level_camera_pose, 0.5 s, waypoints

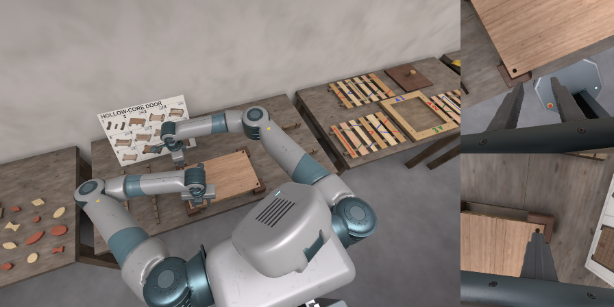R -224 966 525, 0 100 0, -34 0 94, 0. L -108 955 321, 0 100 0, 100 0 7, 49. Base. Camera 1904, 2 85 52, 100 -2 0
R444741381500600500466500594000 L473739330500600500600500507049 B500500500

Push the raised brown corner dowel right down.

R444748381500600500466500594000
